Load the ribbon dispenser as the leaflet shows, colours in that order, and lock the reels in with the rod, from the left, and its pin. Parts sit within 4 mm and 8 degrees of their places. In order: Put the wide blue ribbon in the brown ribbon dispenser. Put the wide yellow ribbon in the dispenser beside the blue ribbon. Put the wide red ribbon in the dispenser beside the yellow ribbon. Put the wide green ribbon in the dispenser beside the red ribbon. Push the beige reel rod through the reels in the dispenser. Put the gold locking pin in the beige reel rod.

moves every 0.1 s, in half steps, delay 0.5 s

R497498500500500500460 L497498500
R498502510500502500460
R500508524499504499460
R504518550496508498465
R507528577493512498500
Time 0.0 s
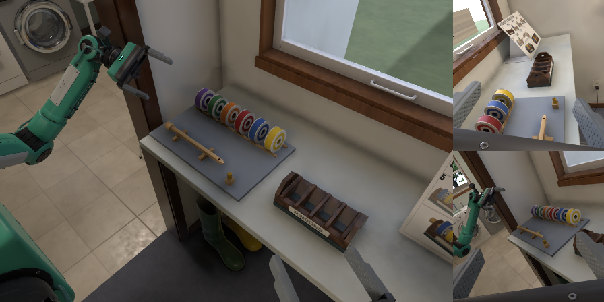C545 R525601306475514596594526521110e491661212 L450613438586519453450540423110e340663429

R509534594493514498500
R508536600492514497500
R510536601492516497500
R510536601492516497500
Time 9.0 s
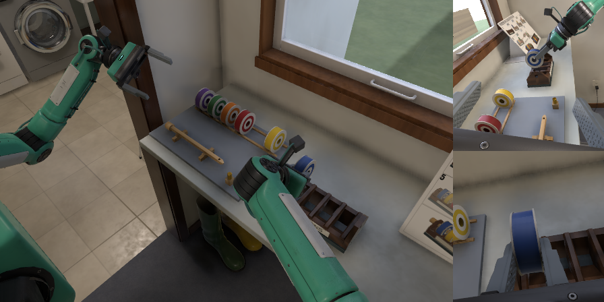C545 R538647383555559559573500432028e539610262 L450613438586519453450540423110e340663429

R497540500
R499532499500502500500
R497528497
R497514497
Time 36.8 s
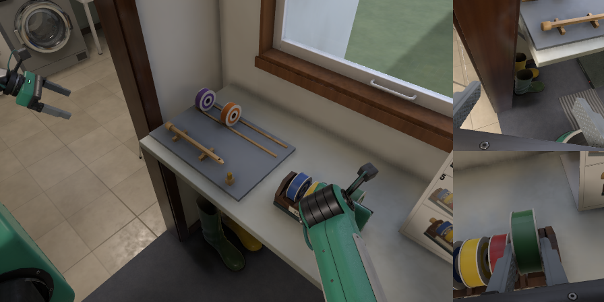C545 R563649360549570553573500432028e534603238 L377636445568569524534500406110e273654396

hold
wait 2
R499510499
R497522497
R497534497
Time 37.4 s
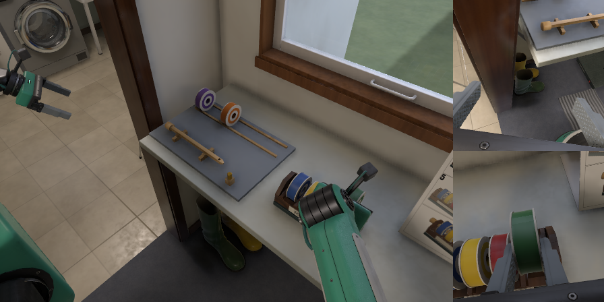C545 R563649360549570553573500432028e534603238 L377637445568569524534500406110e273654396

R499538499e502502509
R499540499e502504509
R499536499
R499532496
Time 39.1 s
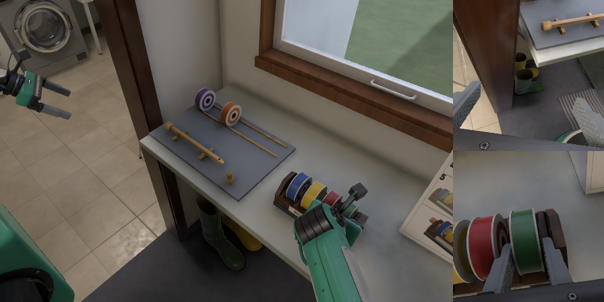C545 R563664360549570553573501432034e534606239 L377637445568569524534500406110e273654396

R432444480501508507506
R419462521503516516500
R413486559504522523500e529504584
R415498576507524526500e531504607
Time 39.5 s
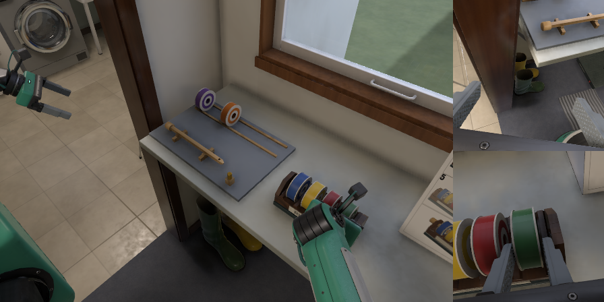C545 R560660357549570552573501431034e533605236 L377637445568569524534500406110e273654396

R413500577507524526500
R414500574506526524500
R414498574506526524500
R415500573507524526500e503510618
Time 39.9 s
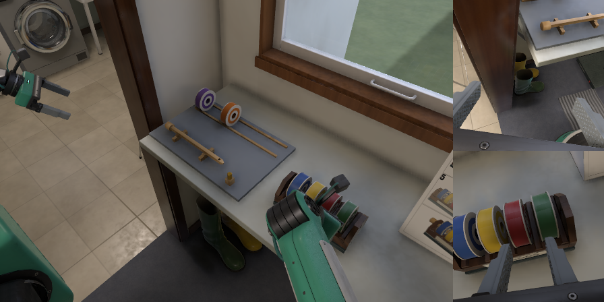C545 R544652360547573549565509424040e535604242 L377636444568569525534500406110e273654396

R416502575507524526500
R416500575507524526500
R415500576507524526500
R414500574506526524500e475516613
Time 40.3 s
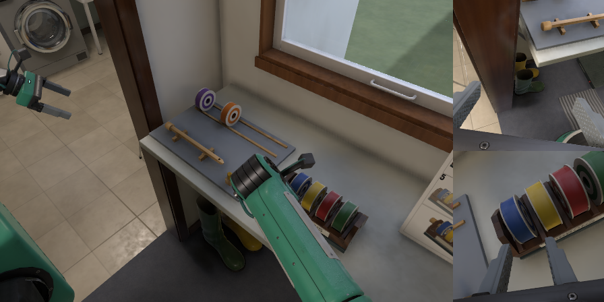C545 R526652376542580544546523414040e540607266 L377636445568569525534500406110e273654396

R415500573506526524500e470514607
R416498574508524525500e463516603
R416498575508524525500
R416498575507524526500
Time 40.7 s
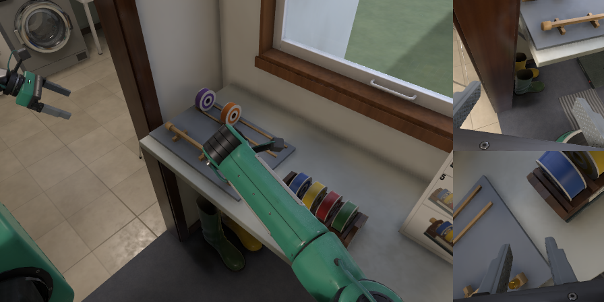C545 R509653393534585541524534409040e538611290 L377637445568569524534500406110e273654395

R416498574507524526500
R415500576507524526500
R415498576508524525500
R416498574508524525500e437514577
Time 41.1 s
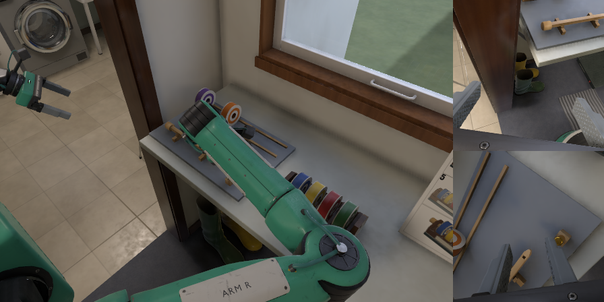C545 R491653409526588539500541409040e530614312 L376637445568569524534500406110e273654396

R416498575508524525500
R416496574508526525500
R416498574507526526500
R416496575507524526500
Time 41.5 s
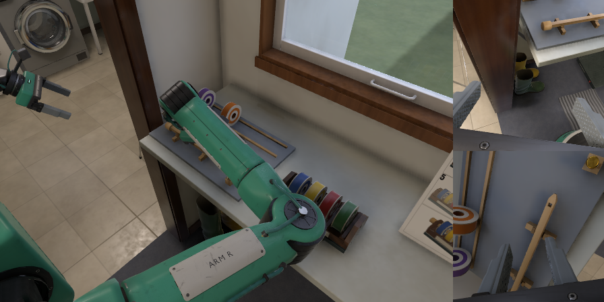C545 R473653426516591539476542413040e519619330 L376637445568569524534500406110e273654396

R422510572507522523500
R434532567507520520500
R456544553506514513500
R480544529
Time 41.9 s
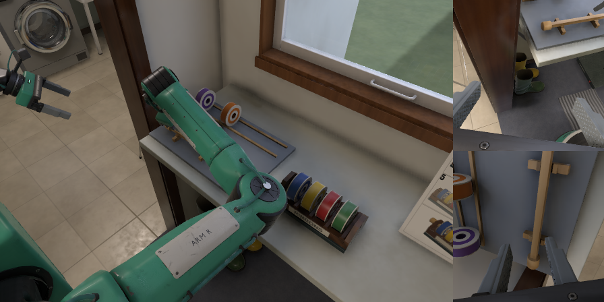C545 R455653442507591541452539422040e504622345 L376637445568569524534500406110e273654396

R498530510
R503514500
hold
hold
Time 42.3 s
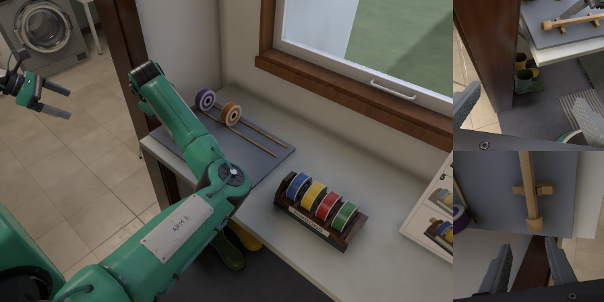C545 R441659457500590544436533431040e489626354 L376637445569569524534500406110e273654396

hold
hold
hold
R503496495
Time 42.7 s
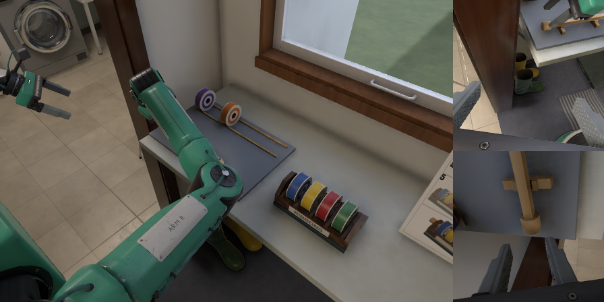C545 R440663459500589545436534431040e488628355 L377637445569569524534500406110e273654396

hold
hold
hold
R501510501500500500497
R501524504
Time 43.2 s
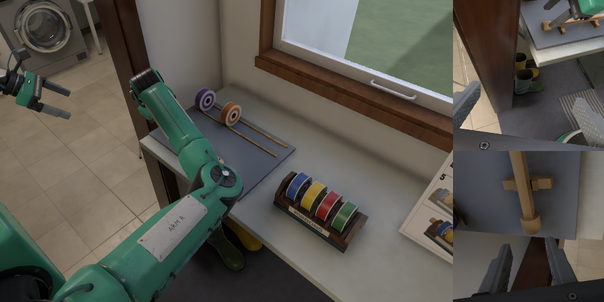C545 R440663458500589545436534431040e488628355 L376637445569569524534500406110e273654396

R501536507
R501540507501500501500
R500538506
R501530504
R501514501
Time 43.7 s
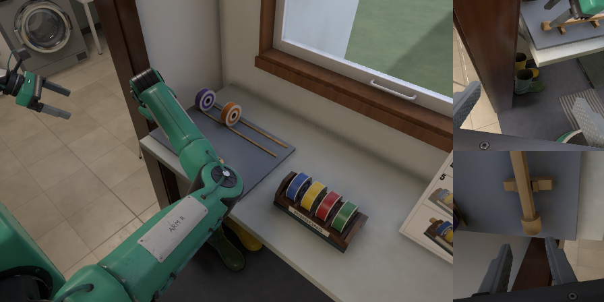C545 R441665459500590545436534431037e487629355 L376637445569569524534500406110e273654396

R501504499
hold
R500498497500500500477
hold
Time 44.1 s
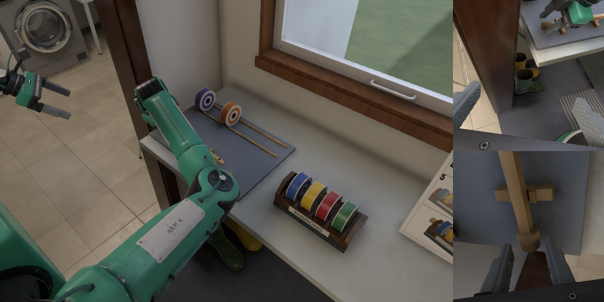C545 R441673461499589545436534431037e485633354 L376637445569569524534500406110e273654396

hold
hold
R500494497
R500484497
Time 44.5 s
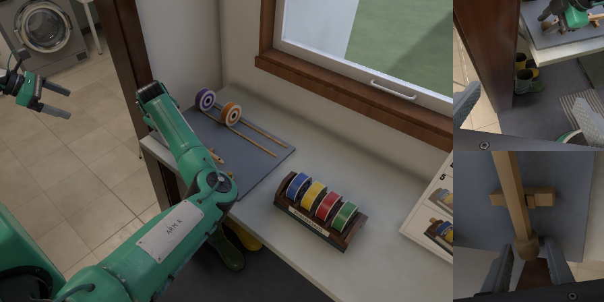C545 R441674461499589545436534431037e485633354 L376637445569569524534500406110e273654396

R502470496
R515450490
R532440482
R558458472
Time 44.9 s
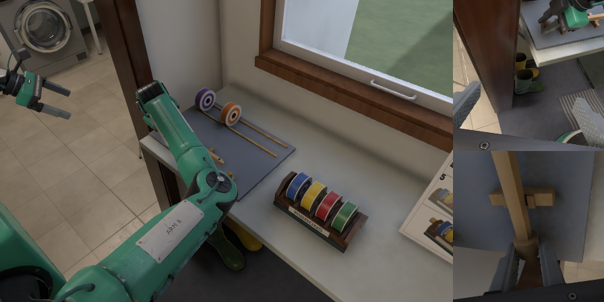C545 R441674461499589545436534431024e485633354 L376637445569569524534500406110e273654396

R580486464
R589502458
R590504457e561504451
R589504458e558500451
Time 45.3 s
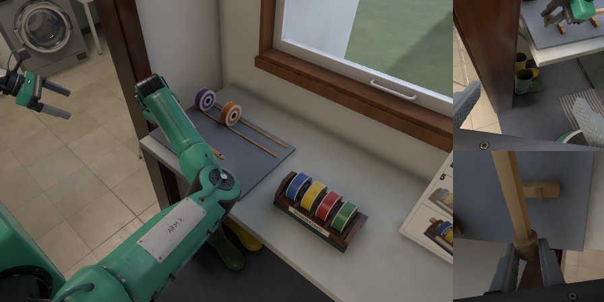C545 R444666460499589545436534431024e489630354 L376637445569569524534500406110e273654396

R587504457
R579506456
R568506459
R550506466
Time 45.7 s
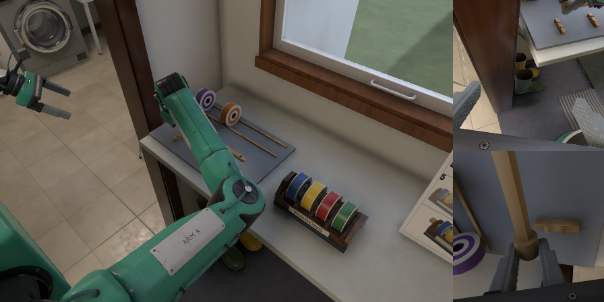C545 R462665452499589545436534431024e502630344 L377637445569569524533500406110e273654396

R531506475
R514502485
hold
R499498499
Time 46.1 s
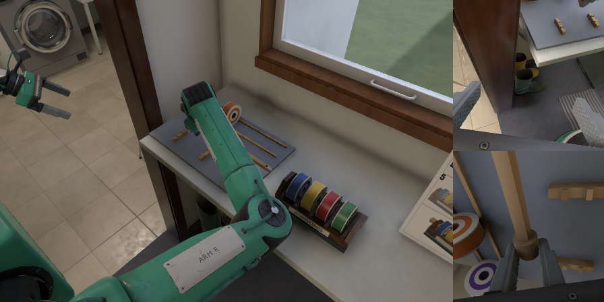C545 R478666443499589545436534431024e512632333 L376637445569569524534500406110e273654396

hold
R500498497
R506498492
R512498487
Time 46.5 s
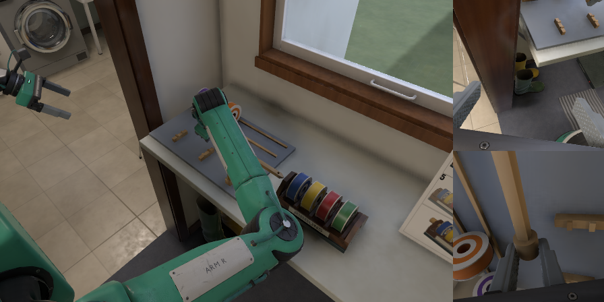C545 R483667440499589545436534431024e515632329 L376637445569569524534500406110e273654396

R515498484
R515498481
R518498478
R524498476
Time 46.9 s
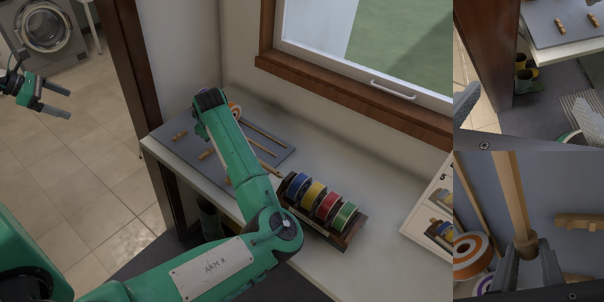C545 R483667440499589545436534431024e515632329 L376637445569569524534500406110e273654396

R536498465
R545498454
R550498450
R551498449
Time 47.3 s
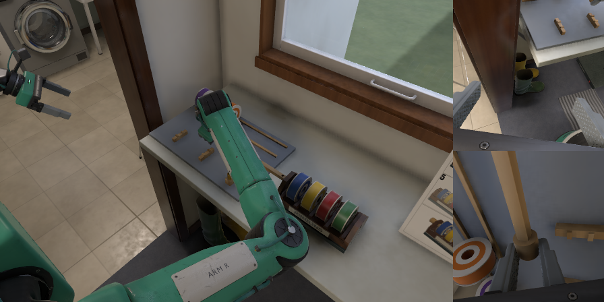C545 R486667437499589545436534431024e517633325 L376637445569569524534500406110e273654396

R551498449
R551498449e526492448
R550498450
R551498449
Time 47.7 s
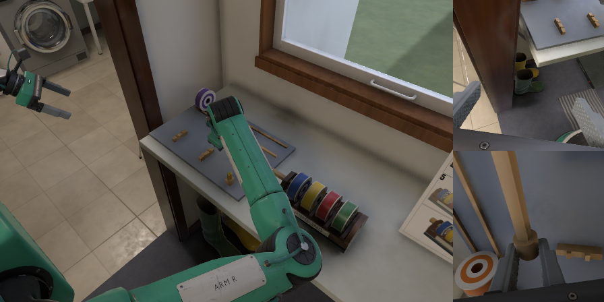C545 R495667429499589545436534431024e523633316 L377637445569569524534500406110e273654396

R551500449
R551498449
R550498450
R548498452
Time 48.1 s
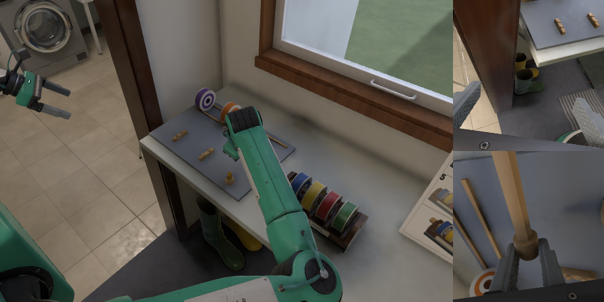C545 R506667419499589545436534431024e528632304 L376637445569569524534500406110e273654395

R541498458
R533498465
R527498470
R526498472
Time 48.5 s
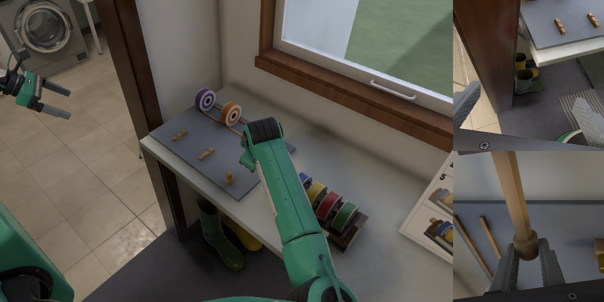C545 R516667408499589545436534431024e532632293 L377637445569569524534500406110e273654395

R523498474
R521500476
R517500480
R514498482
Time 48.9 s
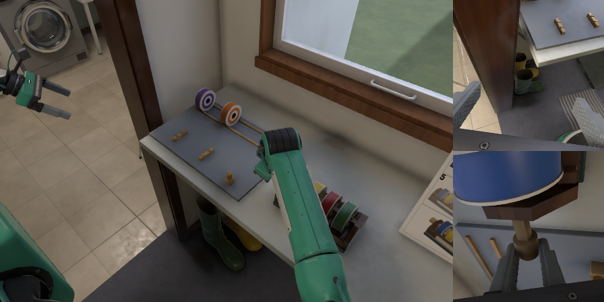C545 R524667401499589545436534431024e534631285 L377637445569569524534500406110e273654395

hold
R505498493
hold
hold
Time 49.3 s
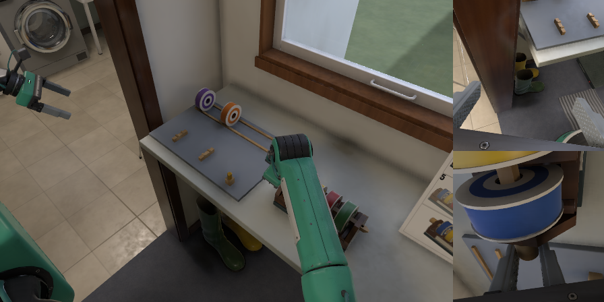C545 R529667397499589545436534431024e535631280 L377637445569569524534500406110e273654395

R505498493499500499514
hold
hold
hold
R499488499 L499498499
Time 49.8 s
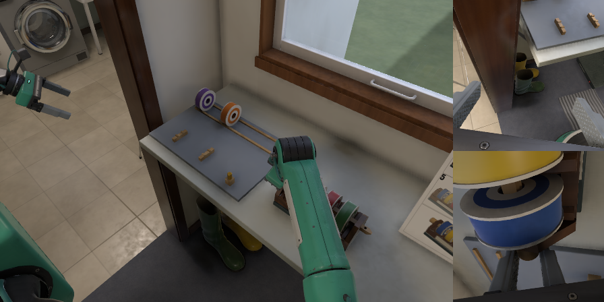C545 R529667396499589545436534431024e535630279 L376637445569569524534500406110e273654395

R499474499
R497448500501500499500e508474506
R494422503501498499500
R490418504502490493500
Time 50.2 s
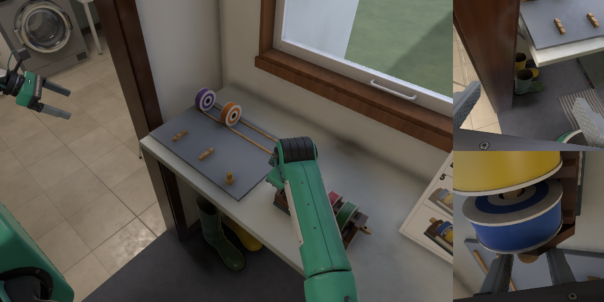C545 R530667395499590544436534431038e535630279 L377637445569569524533500406110e273654395

R483442502502480485500
R480470502503472479500
R479486500503468479500
R482492500503468479495
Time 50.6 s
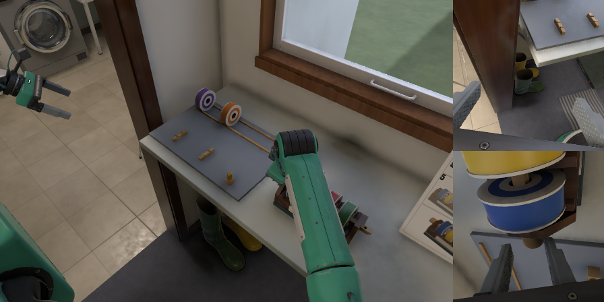C545 R529658396500589545436535431038e536626280 L377637445568569524534500406110e273654395

R482498500504470478500
R480500502504470478500
R479500500503468479500
R482500500503468479500
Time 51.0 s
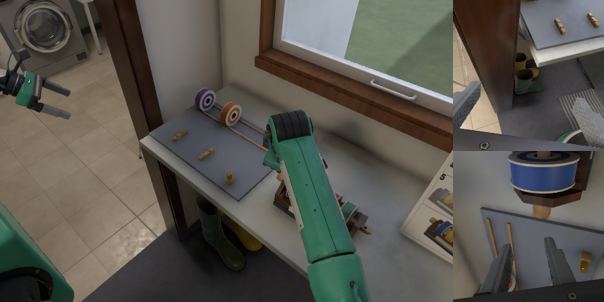C545 R526649397503588547455543422038e537622281 L376637445569569524534500406110e273654395

R482500500504470478500
R480500502504470478500
R479500500504470478500
R479500500504470478500
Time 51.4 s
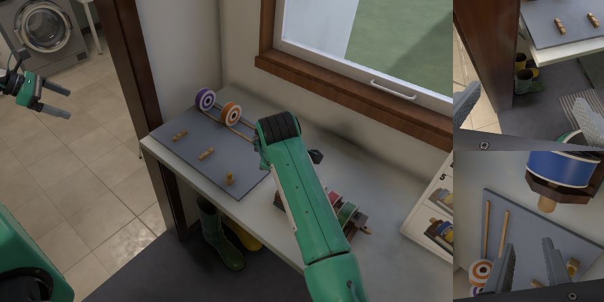C545 R521649397506586550482550415033e537622281 L376637445569569524534500406110e273654395

R479500500503468479500
R480500502503468479500
R480500502504470478500e501492499
R479500500504470478500
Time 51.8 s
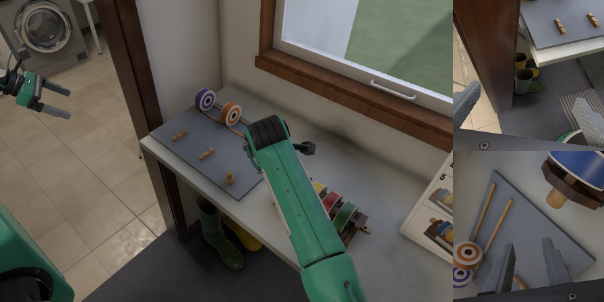C545 R517650398508584554510553416033e537621280 L376637445569569524534500406110e273654395

R479500500504468478500
R479498500504468478500
R480500502503470479500
R480500502503470479500
